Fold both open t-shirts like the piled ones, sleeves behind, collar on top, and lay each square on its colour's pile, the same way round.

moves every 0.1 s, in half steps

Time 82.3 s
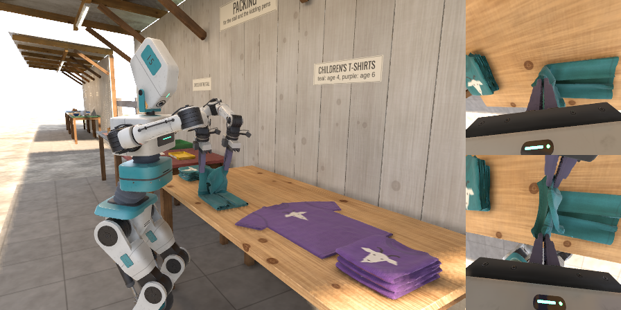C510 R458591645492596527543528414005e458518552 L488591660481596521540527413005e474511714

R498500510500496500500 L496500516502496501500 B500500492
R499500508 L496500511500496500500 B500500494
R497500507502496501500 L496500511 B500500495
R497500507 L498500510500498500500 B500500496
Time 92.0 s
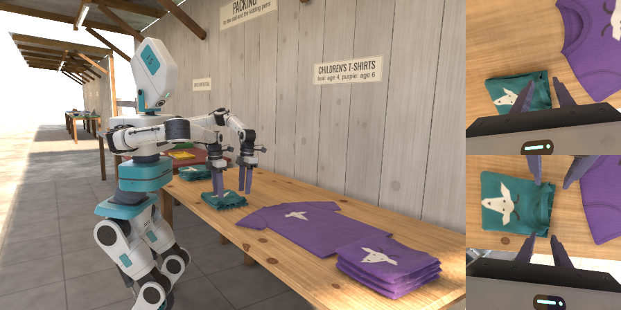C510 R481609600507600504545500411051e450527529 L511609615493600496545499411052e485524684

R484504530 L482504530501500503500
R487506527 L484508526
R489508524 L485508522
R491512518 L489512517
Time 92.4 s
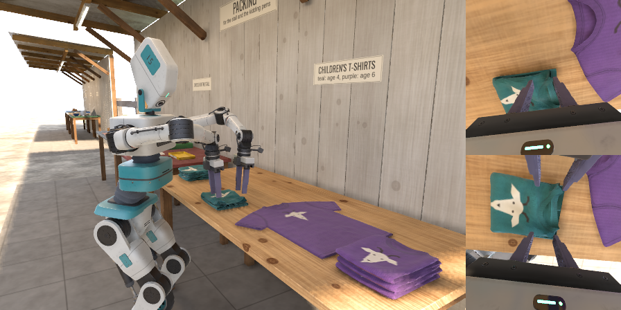C510 R478610606507600504545500411052e452527533 L508611621493600496545500411052e485523690

R492518514e505502508 L491518514
R496528511e507506511 L493528512
R496532509 L495532509
R498528506 L496528505
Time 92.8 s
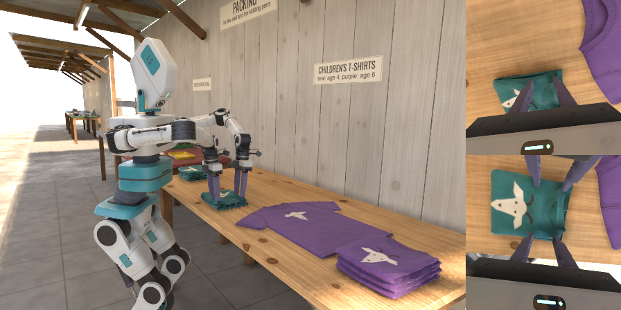C510 R477616609507600504545500411052e454529536 L506616624492600496545500411052e485525692

R499520502 L497520503
R500512500 L500512500
L500504500
R500500500
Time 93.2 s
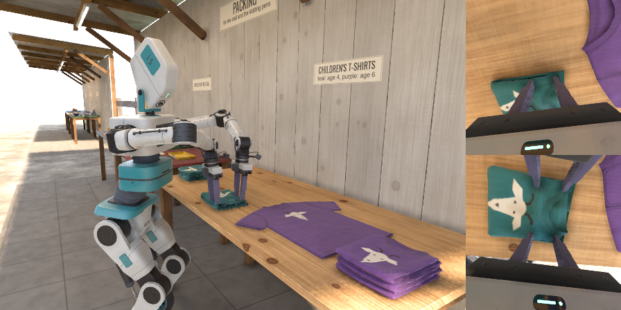C510 R477619609507600504545500411052e454531536 L506619624492600496545500411052e485526692

hold
hold
R500504500 L500506500
R500508500 L500514500
R500508500 L500518500
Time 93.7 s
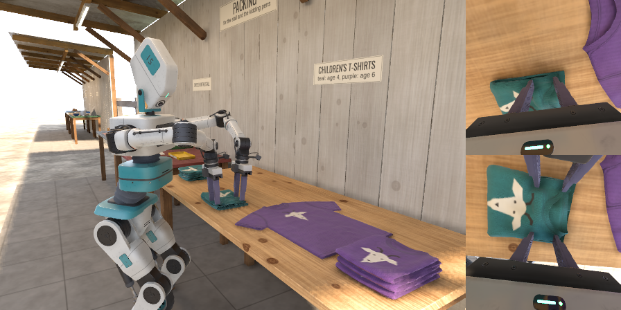C510 R477620609507600504545501411052e454531536 L506620624492600496545500411052e485527692

R500508500 L500516500
R500508500 L498516499
R500506500 L498518499
R500504500 L498516499
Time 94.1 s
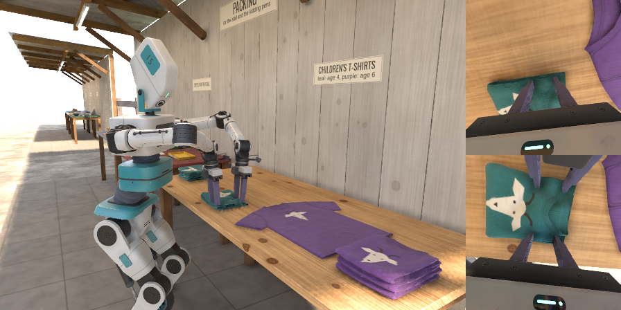C510 R477621609507600504545500411052e455532537 L506623624493600496545500411052e486528692

R500504500
R500504500 L497512501
R500504500 L497510501
R502504501
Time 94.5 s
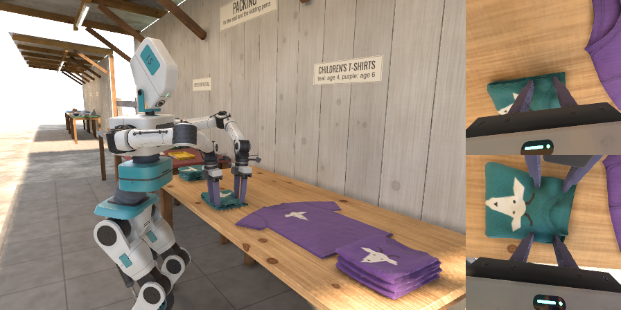C510 R477622609507600504545500411052e455532537 L506623624493600496545500411052e486528692

R502504501 L497510501
R500504500
R500504500 L497508501
hold
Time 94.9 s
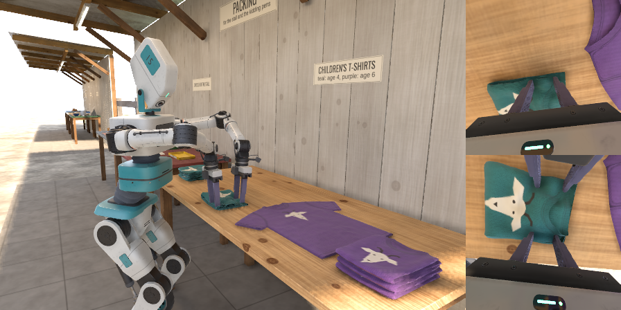C510 R477622609507600504545500411052e455533537 L506623624493600496545500411052e485528692

R500504500
R500504500 L497510501
R500506500
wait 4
R502504501500500500492 L497510501499500502492
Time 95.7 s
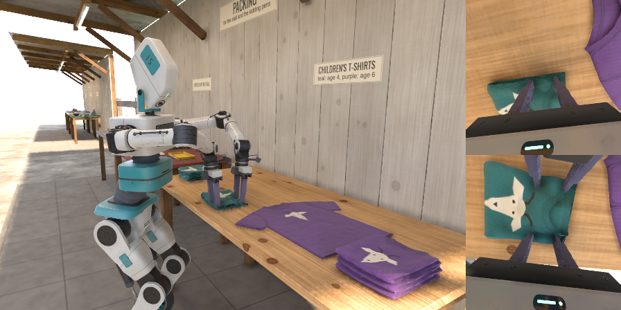C510 R477623609507600504545500411052e455533537 L506623624493600496545500411052e485528692

hold
hold
R501506498500500500492 L497510501502500501492
hold
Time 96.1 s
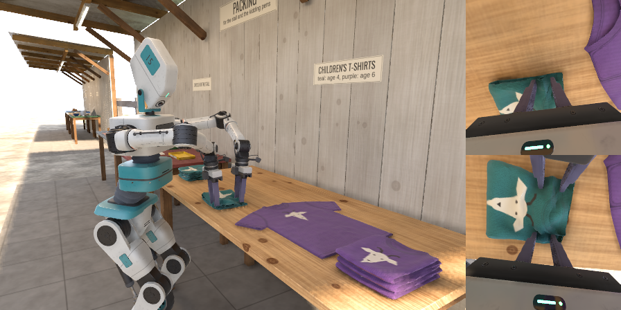C510 R477623609508600504545500411037e455533537 L506623624493600495545499411037e485529692

R500506500500500500492 L499510502501500503492
hold
R500506500502500501492 L499512504502500501492
hold
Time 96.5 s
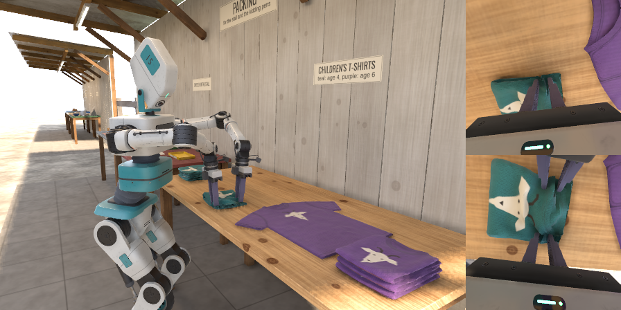C510 R477623609508600505545501411023e455533537 L506623623493600495545499411024e486529692

R500506500499500502492 L499510504502500501492
hold
R501506498499500502493 L499512504501500503492
hold
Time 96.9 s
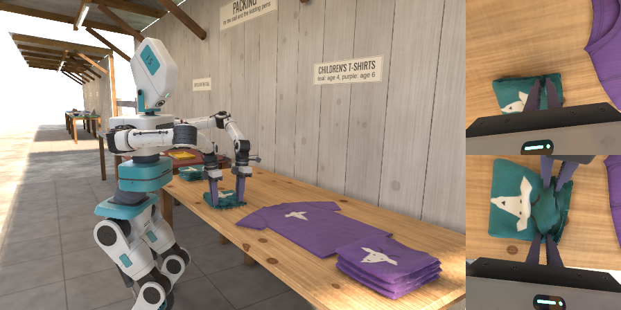C510 R477623609508600504545501411014e455533537 L506623624492600495545499411014e486529692

R501506498500500500494 L499512504502500501494
hold
R500508500
L497510503
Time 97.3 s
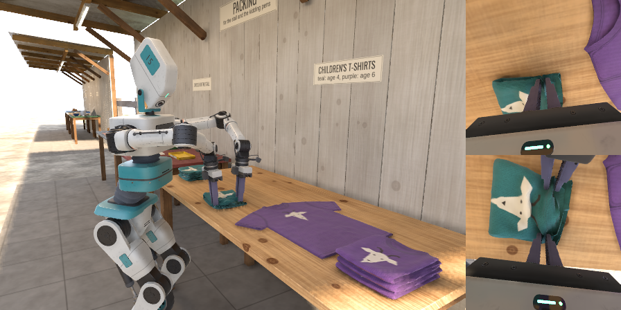C510 R477623609508600505545500411012e455533537 L506623624493600495545499411013e486529692

R500508500499500502495 L497510503502500501495
L499512504
hold
R501506498
hold
R500508500
hold
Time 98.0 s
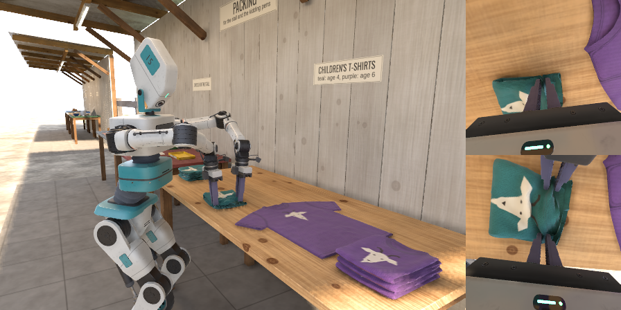C510 R477623609508600504545500411011e455533537 L506623624493600496545499411013e486529692

hold
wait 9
R498496499 L499502504
R497486501 L496490505
R499482504 L495484507
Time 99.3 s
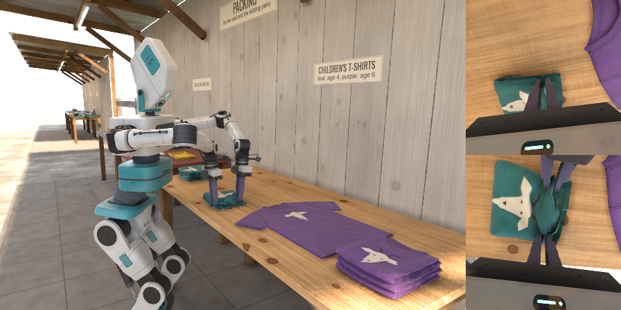C510 R477621610508600504545500411010e455532537 L505621624492600496545500411012e485528692

R498476506 L497478507500502500490
R497474507 L497474507
R497472507 L497472507
R495472507 L495472507499500502495
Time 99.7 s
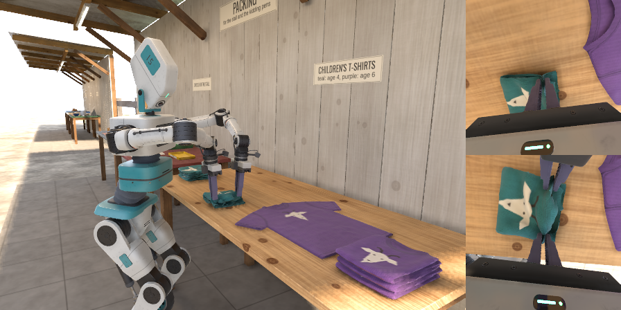C510 R476615611507600504545501411010e454529537 L505616626493600496545500411011e484525695

R495472507 L495472507499500502495
R497474507 L497472507500500500495
R497474507 L497474507
R497474507 L497474507
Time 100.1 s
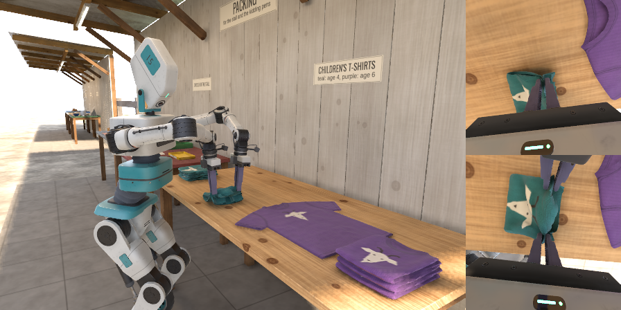C510 R475609613508600504545500411010e454526538 L504610627492600496545500411011e483522698

R495476507 L497476507
R498482506 L498482506
R499488502 L497488503
R500494500 L497494501
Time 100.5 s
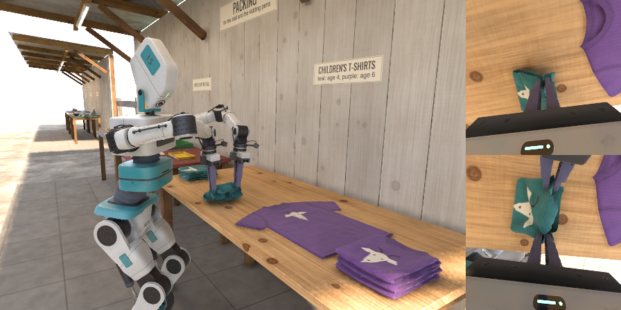C510 R475605614507600504545500411010e454524539 L503606629492600496545500411011e482520699

L500498500
hold
R500500500
hold
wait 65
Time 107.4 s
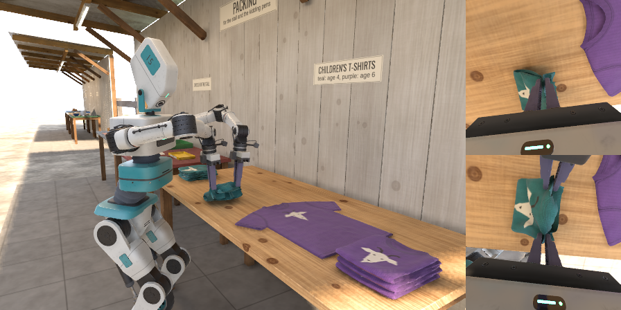C510 R475605614507600504545500411010e454524539 L503605629492600496545500410011e482520699

R499492504 L499490504502498501500
R495482509500498500500 L495478509502496501500
R492472514 L492468514
R491464518 L491464518
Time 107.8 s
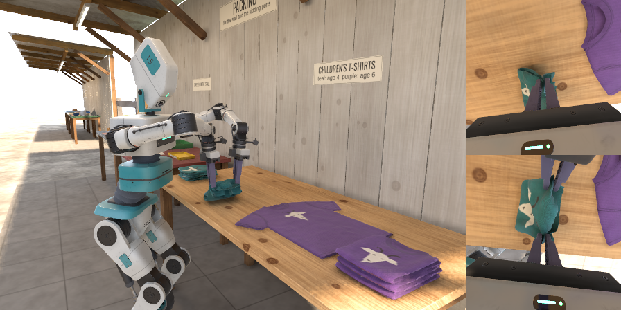C510 R474601616508600505546501411010e454522540 L502601630492600496546500411011e481517701

R490456520 L492458521
R490452522 L490452522
R491450522 L491448522
R492448521500498500500 L491448522500498500500
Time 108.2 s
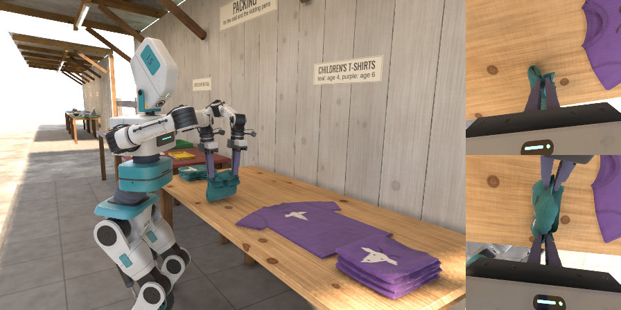C510 R472591620508600504546500411010e454517543 L500591635492600496546500411011e478513707

R497448520500496500500 L495448524500496500500
R501450520500492500500 L499448525500492500500
R506452517499488502500 L500452528501488503500e481476523
R513454516500484500500 L503454531502484501500
